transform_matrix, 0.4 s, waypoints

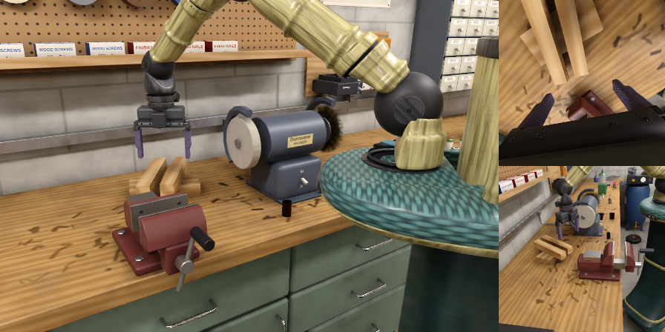R 610 -154 1063, 1 -1 -100, -97 -24 -1, 110. Camera 179 754 1366, 21 -92 -33, -98 -22 0
matrix: 0.241 -0.970 0.008 0.610 -0.970 -0.241 -0.008 -0.154 0.009 -0.005 -1.000 1.063; gripper: 0.110

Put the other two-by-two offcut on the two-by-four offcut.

done
